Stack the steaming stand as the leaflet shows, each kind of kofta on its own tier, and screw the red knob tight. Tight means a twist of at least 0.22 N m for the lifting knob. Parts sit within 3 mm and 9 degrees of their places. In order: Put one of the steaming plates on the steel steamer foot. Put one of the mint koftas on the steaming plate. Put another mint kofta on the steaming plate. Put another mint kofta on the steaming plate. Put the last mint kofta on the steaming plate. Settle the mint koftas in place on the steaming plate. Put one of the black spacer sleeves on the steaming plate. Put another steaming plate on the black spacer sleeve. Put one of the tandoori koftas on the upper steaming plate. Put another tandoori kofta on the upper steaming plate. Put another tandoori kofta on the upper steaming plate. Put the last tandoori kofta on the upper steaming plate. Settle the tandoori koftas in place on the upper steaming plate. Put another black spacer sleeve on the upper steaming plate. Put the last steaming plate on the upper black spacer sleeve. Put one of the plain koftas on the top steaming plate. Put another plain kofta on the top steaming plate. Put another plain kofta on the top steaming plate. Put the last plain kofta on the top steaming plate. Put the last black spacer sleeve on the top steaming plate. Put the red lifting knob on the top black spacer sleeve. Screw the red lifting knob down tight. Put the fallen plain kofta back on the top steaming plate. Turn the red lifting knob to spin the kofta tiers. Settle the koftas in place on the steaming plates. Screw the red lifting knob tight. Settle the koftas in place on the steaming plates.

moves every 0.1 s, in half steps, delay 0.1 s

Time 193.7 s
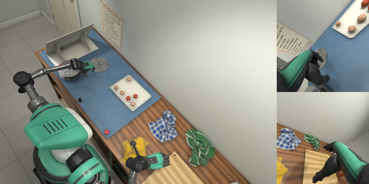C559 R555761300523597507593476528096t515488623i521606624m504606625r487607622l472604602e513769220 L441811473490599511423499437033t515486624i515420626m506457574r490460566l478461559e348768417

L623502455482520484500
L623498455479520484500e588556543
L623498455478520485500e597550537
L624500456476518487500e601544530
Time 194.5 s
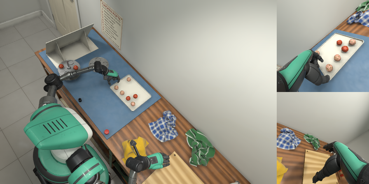C559 R555761300523597507593476528096t515488623i521606624m504606625r487607622l472604602e513769220 L492814453508598481409500459033t515486624i515420626m506457574r490460566l478461559e385790432

L624518456479518490500
L621520456480518491500
L613520459483518494500
L601518464486516494500
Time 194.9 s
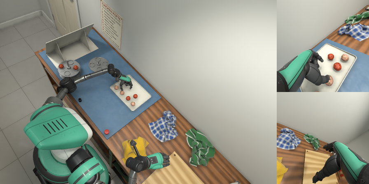C559 R555761300523597507593476528096t515488623i521606624m504606625r487607622l472604602e513769220 L517817443509593465404499473033t515486624i515420626m506457574r490460566l478461559e409794430

L577514473490510496500
L550510483494506497500
L523506495
L506502500500500497500
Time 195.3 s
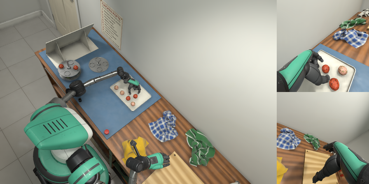C559 R556762300523597507593476528096t515488623i521606624m504606625r487607622l472604602e513769220 L531820438508591459402499480033t515487624i515420626m506457574r490460566l478461559e426793425

hold
hold
hold
L506500500500506500500
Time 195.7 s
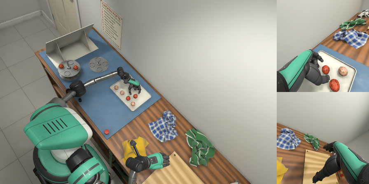C559 R555761300523597507593476528096t515488623i521606624m504606625r487607622l472604602e512769220 L531820438509591459402500480033t515487624i515420626m506457574r490460566l478461559e427794424

L511502500500510500500
L514506500500512500500
L513516499500512500500
L507530499
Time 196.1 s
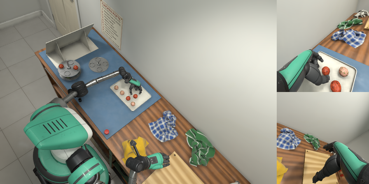C559 R556761300523597507593476528096t515488623i521606624m504606625r487607622l472604602e512769220 L533821438506591458401500486033t515487624i515420626m506457574r490460566l478461559e430792423

L503540500t500496500i500503500
L499540501t500494500i500505500
L500532500i500505500
L500518500t500495500i500506500
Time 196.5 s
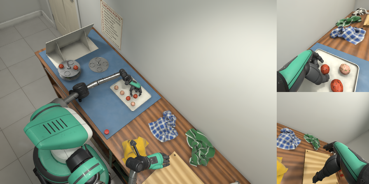C559 R555761300523597507593476528096t515488623i521606624m504606625r487607622l472604602e513769220 L534829438505591458401500489028t515483624i515423626m506457574r490460566l478461559e432794421

L500508500t500496500i500506500
Lt500496500i500506500
Lt500496500i500507500
Lt500499500i500507500
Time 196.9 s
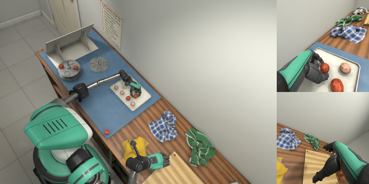C559 R555761300523597507593476528096t515488623i521606624m504606625r487607622l472604602e512769220 L534830438505591458401500489021t515478625i515429626m506457574r490460566l478461559e432795421

Lt500497499i500505499
Lt501492498i501508497m500500498r500499498l501500498
Lt501487497i502511497m500500497r500500497
Lm500500497l501499497
Lm500500497r500500497
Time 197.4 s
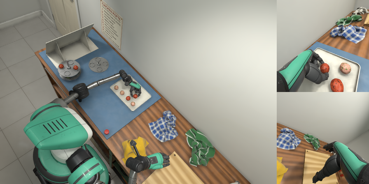C559 R555762300523597507593476528096t515488623i521606624m504606625r487607622l472604602e512769220 L534830438505591458401500489019t515478624i515431625m506457572r490459564l479461558e432795421

Lm500500497r500500497l501500498
L497488500500498500500i501512497m500500497l500500498
L494470500500496500500m500500497r500500497l500500498e488486514
L483454505500490500500e471488522
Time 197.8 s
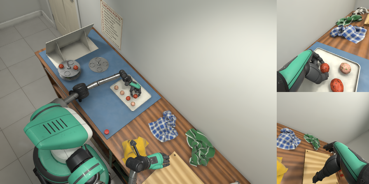C559 R556762300523597507593476528096t515488623i521606624m504606625r487607622l472604602e512769220 L534830438505591458401500488019t515477624i515431626m506457568r490460561l479460555e432795421

L469446511500480500500m500500497r500499497l500499498
L450452517500466500500
L434462521500458500500
L422472525499452501500m500499498r500499498l500499498
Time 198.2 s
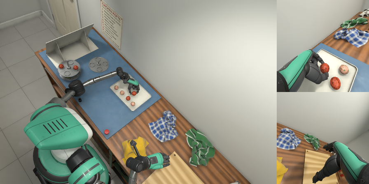C559 R556762300523597507593476528096t515488623i521606624m504606625r487607622l472604602e512769220 L528820440511591460403500475019t515477624i515431625m506457565r490459558l479459553e422794426

L419476528497450500500
L415476529497450500500
L409474532499452501500m500499499r499499499
L404468536499450501500
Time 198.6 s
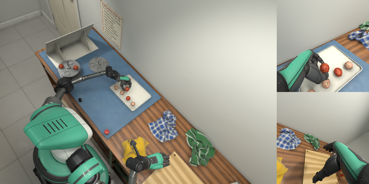C559 R555761300523597507593476528096t515488623i521606624m504606625r487607622l472604602e512769220 L513815446524591465418500443019t515477624i515431625m506456563r490458556l478458551e401795431

L399464539499450501500e402468502
L393462539499450501500
L390462539499450501500
L389464534499450501500
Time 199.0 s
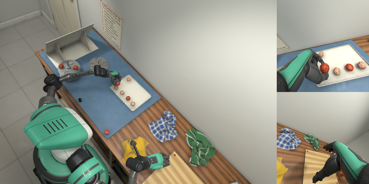C559 R555762300523597507593476528096t515488623i521606624m504606625r487607622l472604602e513769220 L493808454535591476442500419019t515477624i515431625m506455563r490458556l478458551e381790432

L388466533499450501500
L389470529499450501500
L389478526499450501500
L391484522499450501500
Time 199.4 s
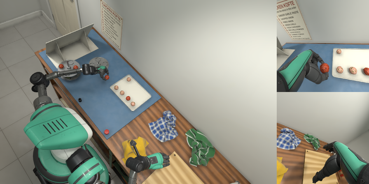C559 R555761300523597507593476528096t515488623i521606624m504606625r487607622l472604602e513769220 L471801461541590489473500404019t515477624i515431625m506455563r490458556l478458551e363780427

L391490519499450501500
L392492515499448501500
L392498512499448501500
L394502510499450501500
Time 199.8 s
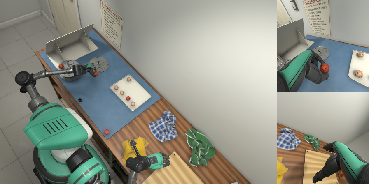C559 R555761300523597507593476528096t515488623i521606624m504606625r487607622l472604602e513769220 L449799465543590504508500400019t515477624i515431625m506455563r490458556l478458551e348768418

L395506509499450501500e459458448
L395506509499450501500
L397508511499448501500
L397514511499448501500
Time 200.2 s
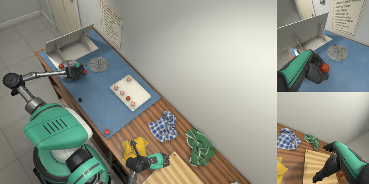C559 R555761300523597507593476528096t515488623i521606624m504606625r487607622l472604602e512769220 L428799467539590518542500409019t515477624i515431625m506455563r490458556l478458551e339758406

L398514509499450501500
L401514509499452501500
L408514511499454501500
L425512511500462500500
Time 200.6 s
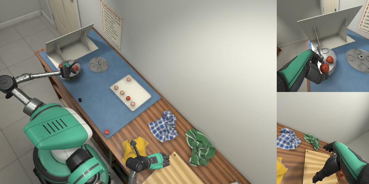C559 R555762300523597507593476528096t515488623i521606624m504606625r487607622l472604602e512769220 L407802469530591530570500429019t515477624i515431625m506455563r490458556l478458551e335752397

L446510507500474500500
L469506505499486501500t501490499i501510498r500499500
L486502503499494501500t501494499i501506499
Lt500495499i500505499m500501502r500500501l501501501
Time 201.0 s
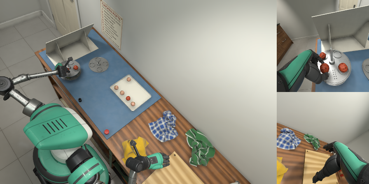C559 R555761300523597507593476528096t515488623i521606624m504606625r487607622l472604602e512769220 L395804471524591535583500444020t515477624i515431625m506455563r490458556l478458551e333750394

Li501505499m500501503r500501502l501501502
Lm500501503r500501503
Lm500500502l500500502
hold
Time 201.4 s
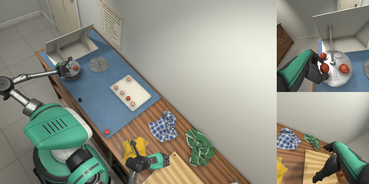C559 R555761300523597507593476528096t515488623i521606624m504606625r487607622l472604602e512769220 L394804471523591535584500445020t515478624i515431626m506456565r490458558l479459552e334750394

hold
L499514499t500496500i500505499m500500501r500500501
L497530497l501501501
L497536497m500500502
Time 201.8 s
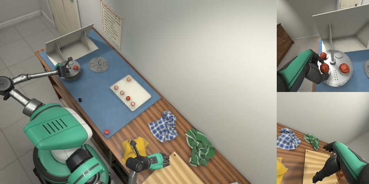C559 R555761300523597507593476528096t515488623i521606624m504606625r487607622l472604602e512769220 L394806471523591535584500445020t515478624i515431625m506456566r490458559l478459554e334750394

L499532499t500497499i500503499m500500501
L500520500t500499500i500501500m500500499l500499500
L500510500t500501500i500499500m500500499
Lt500501500i500499500l500499499
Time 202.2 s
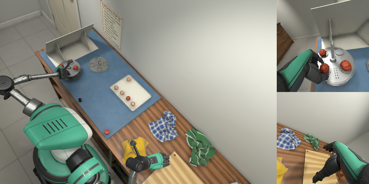C559 R555761300523597507593476528096t515488623i521606624m504606625r487607622l472604602e512769220 L394811471523591535583500445021t515479624i515430625m506456567r490458560l478459554e334750395

Lt500502500i500498500
Lt500503500i500497500
Lt500505500i500494500m500500501r500500501l500501501
Lt500503500m500500504r500501503
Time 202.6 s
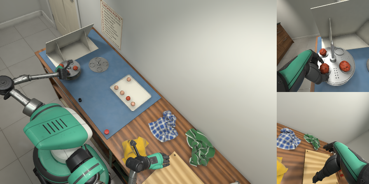C559 R555761300523597507593476528096t515488623i521606624m504606625r487607622l472604602e512769220 L394812471523591535583500445025t515482625i515427625m506456566r490458560l478459554e334750395

Lm500500506r500502503l500500502
Lm500500505r500502503l500500502
Lm500500504r500500502
Lr500500502l500500502
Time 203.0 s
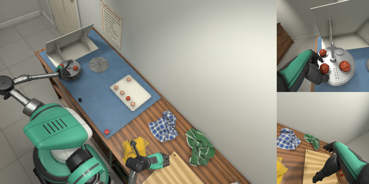C559 R555761300523597507593476528096t515488623i521606624m504606625r487607622l472604602e512769220 L394812471523591535583500445029t514484625i515423625m506456572r490460563l478460556e334750395

L501488499r500500502
L507470499500502500500r500500502
L524458496500508500500t500499500l501500501
L548456495500516500500
